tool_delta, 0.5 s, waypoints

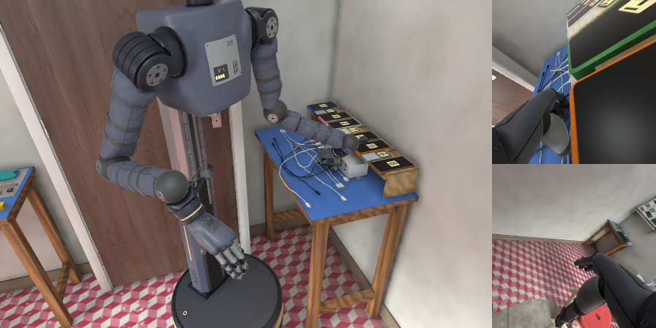R -89 621 547, 0 100 0, 88 0 -48, 96, tips 15 -12 123, 21 106 124, 4 106 125, -13 107 122, -28 104 102. L 326 833 1225, -1 100 6, 47 6 -88, 9, tips 17 -29 107, 18 -63 108, 7 -43 74, -10 -40 66, -22 -39 60. Base. Camera 830, -3 54 84, 100 5 0

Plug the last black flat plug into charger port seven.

R500500500t500500500i500500500m500500500r500500500l500500500 L500499502501501499501t501501501i499499500m500500500r500500499l500500500 B500500500
